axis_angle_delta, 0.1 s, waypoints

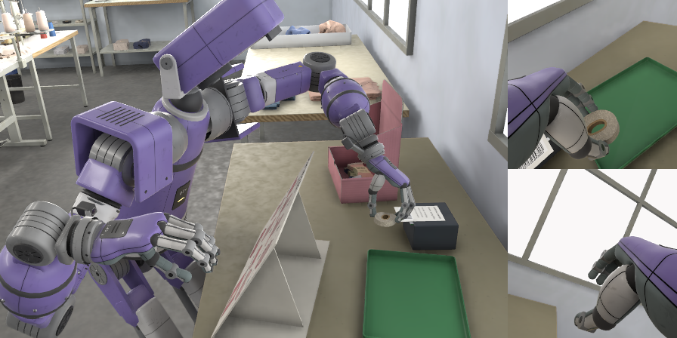R 390 -381 1151, 62 39 -68, 70 12 71, 52, tips 15 13 125, 21 80 125, 4 80 126, -13 81 122. L 487 211 942, 0 -32 -95, -100 -8 3, 44, tips 15 -16 125, 21 -75 126, 4 -75 125, -12 -68 122. Base. Camera 788 -844 1579, -48 76 -43, 86 51 -5

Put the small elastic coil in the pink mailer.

right position: -0.1 0.0 0.0; gripper: 5.2; thumb: 0.0 0.0 0.0; middle: 0.0 0.0 0.0
left position: -3.8 5.0 0.8; rotation: -0.32 0.15 0.94 11.6; gripper: 2.8; thumb: 0.0 -0.6 -0.1; index: 0.0 0.3 -0.1; middle: 0.0 0.1 -0.1; ring: 0.0 0.0 0.0
base: 0.0 0.0 0.0
